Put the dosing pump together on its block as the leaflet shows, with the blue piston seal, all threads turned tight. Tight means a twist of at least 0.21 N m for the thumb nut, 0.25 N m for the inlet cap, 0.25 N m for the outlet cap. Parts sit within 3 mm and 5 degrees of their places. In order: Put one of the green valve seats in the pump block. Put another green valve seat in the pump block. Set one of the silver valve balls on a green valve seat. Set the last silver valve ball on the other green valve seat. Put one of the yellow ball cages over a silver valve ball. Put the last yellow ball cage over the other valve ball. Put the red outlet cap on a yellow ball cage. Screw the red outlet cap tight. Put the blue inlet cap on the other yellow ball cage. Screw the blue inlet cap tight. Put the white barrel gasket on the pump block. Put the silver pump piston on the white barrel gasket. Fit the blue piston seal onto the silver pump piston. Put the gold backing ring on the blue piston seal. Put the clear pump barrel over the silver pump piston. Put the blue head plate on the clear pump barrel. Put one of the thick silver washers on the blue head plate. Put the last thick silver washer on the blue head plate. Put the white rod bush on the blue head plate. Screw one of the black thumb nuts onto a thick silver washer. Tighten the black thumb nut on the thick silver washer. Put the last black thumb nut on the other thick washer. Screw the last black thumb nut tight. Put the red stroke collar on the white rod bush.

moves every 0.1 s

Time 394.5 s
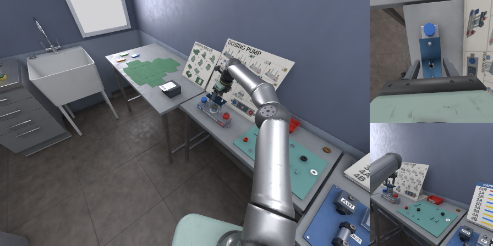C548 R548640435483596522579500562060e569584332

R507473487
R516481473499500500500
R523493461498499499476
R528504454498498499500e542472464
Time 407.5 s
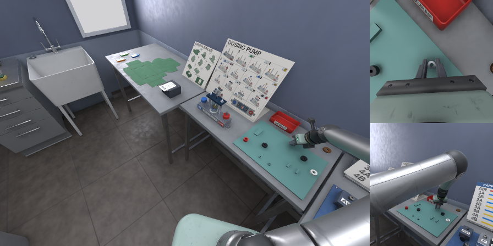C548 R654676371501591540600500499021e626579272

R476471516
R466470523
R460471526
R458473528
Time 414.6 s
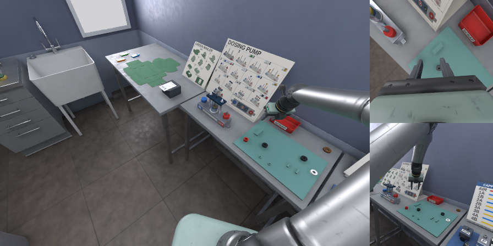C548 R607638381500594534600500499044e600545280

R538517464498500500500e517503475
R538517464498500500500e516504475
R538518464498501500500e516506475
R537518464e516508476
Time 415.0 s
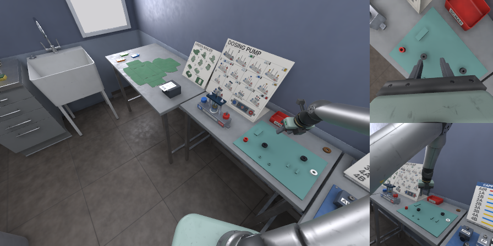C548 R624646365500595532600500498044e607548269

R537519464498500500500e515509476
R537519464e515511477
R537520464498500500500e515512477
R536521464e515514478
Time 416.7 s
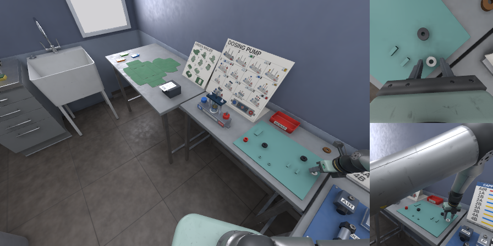C548 R660674329501596528600500498044e625567246

R500511500
R499509501
R500507501
R500504500
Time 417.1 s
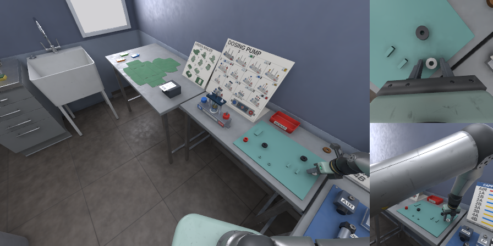C548 R660678329501596528600500498044e626569248

hold
hold
R500500500500500500480
hold
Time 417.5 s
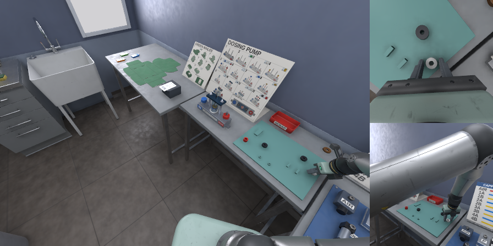C548 R660678329501596528600500498028e626569248

hold
hold
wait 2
R500493500
R499485501
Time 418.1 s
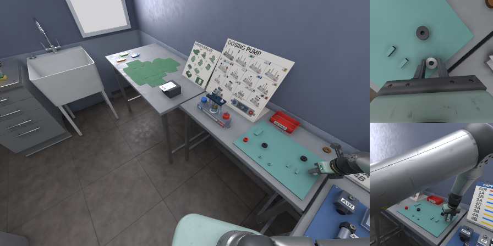C548 R660676329501596528600500498028e625568247

R490478510
R479474520
R469473529e487480517
R465475533e486482521
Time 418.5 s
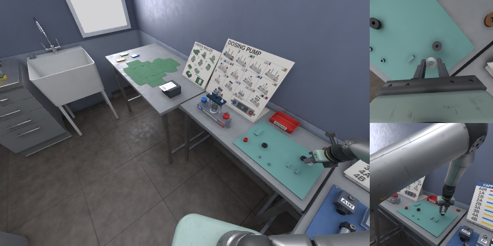C548 R652666337501596528600500498028e621560252

R463478535e485483524
R461479536e484484526
R461480536e484486526
R462480537
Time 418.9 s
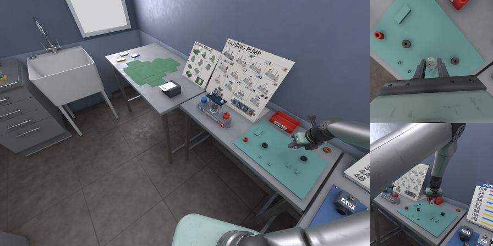C548 R633655355501596528600500498028e614552263

R462480537
R461481537
R461483536500501501500
R461483536e485496526
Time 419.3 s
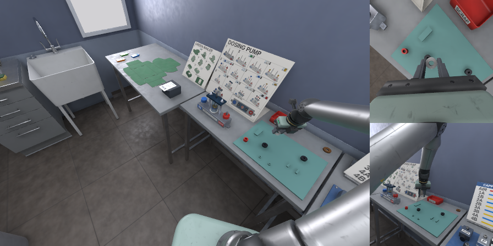C548 R615647372501596528600500497028e605548275

R461482537e485498526
R461483537e483499528
R460484537e482501529
R461484537e481503529
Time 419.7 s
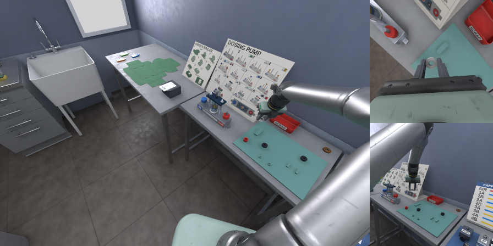C548 R598639388501596527600500497028e598548287

R461485537e481505529
R460485538e480507530
R460485538e479509531
R460485537e478511531
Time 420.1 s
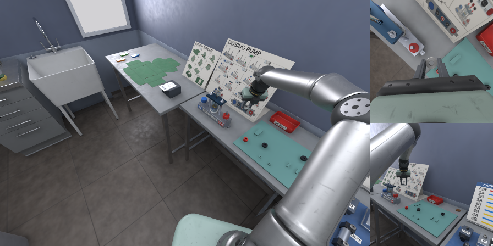C548 R582633403500596527600501497028e589551301

R461486537e476513532
R461487538e473516533
R460489539e470519534
R460490538e468523534
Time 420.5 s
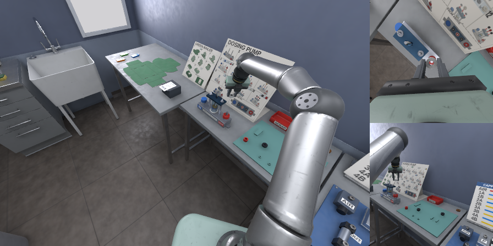C548 R562627422500596527600501497028e577558316

R461492536e465526533
R464496533e463529531
R475504524e473525523
R487511514501501499500
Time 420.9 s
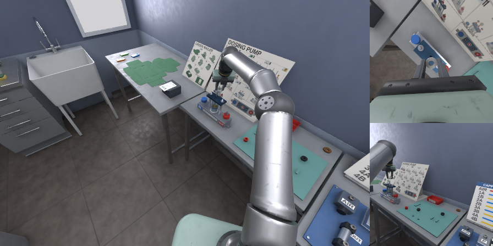C548 R549627435501596527600500497028e563570329

R495508506
R498503502
hold
hold
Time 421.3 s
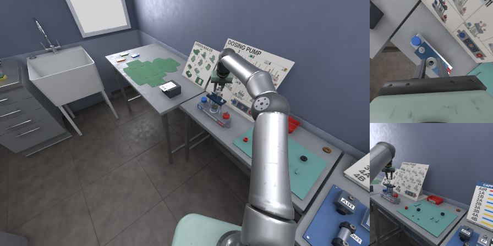C548 R548629436501596528600500496028e561572330

hold
R500503499
R500505500
R500505500
R500505500
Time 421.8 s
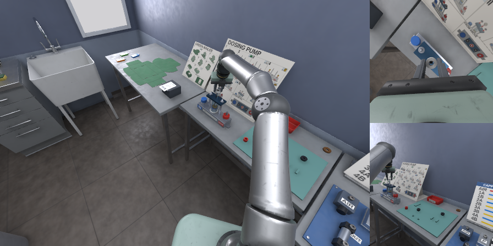C548 R548630436501596528600500496028e561572330

R500505500
R500504500
R500502500
hold
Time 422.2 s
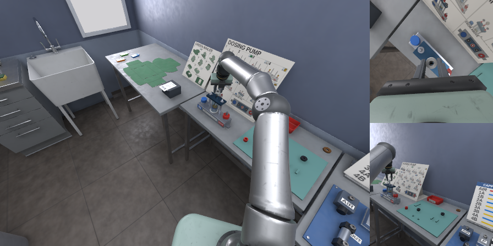C548 R548632436501596528600500496028e562573330

hold
R500506500
R500512500
R500518500
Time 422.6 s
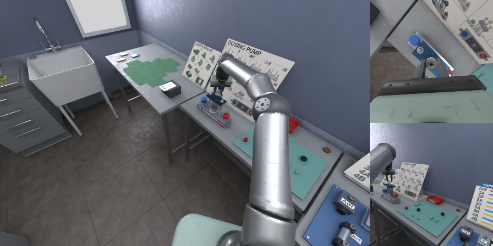C548 R548635436501596528600500496028e562573330

R500520500
R500516500
R500509500
R500504500
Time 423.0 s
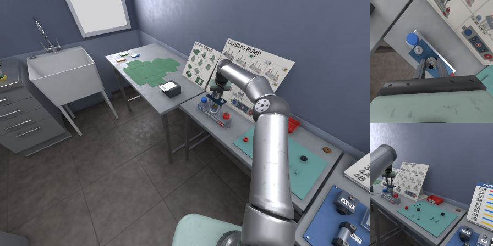C548 R548642436501596528600500496028e563575331

R500503500500500500510
R500502500500500500508
R500500500
hold
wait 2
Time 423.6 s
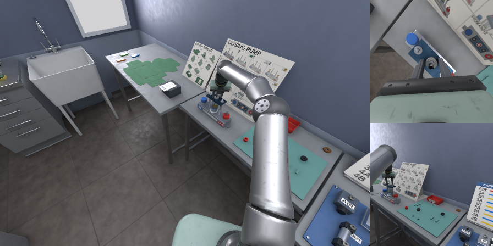C548 R548642436501596528600500496036e563575331

R500492500
R500483500
R500471499
R503463497499500500500
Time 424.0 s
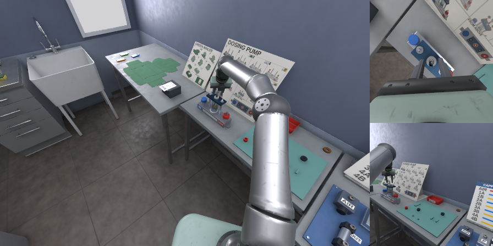C548 R548635436501596528600500496036e562573330

R511468488498499500500
R522480477496498500508e522481484
R533495466492497501500
R539507459488496500500
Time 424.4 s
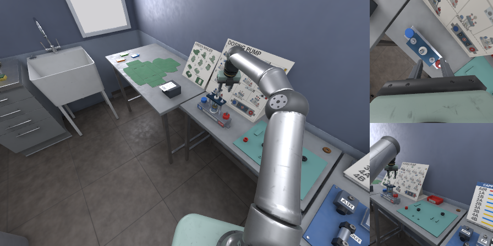C548 R557626426500598521600500499044e569565324

R540514457485494500500
R539518458483494500500
R540522459482494499500
R539524459482493498500
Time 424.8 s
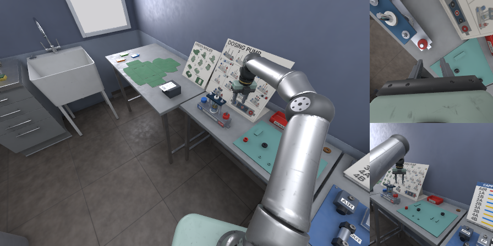C548 R575633407500600497600500508044e580565319

R539525459481492498500e517514499
R539527460481493497500e516517501
R538528461482493496500
R537529462482493496500
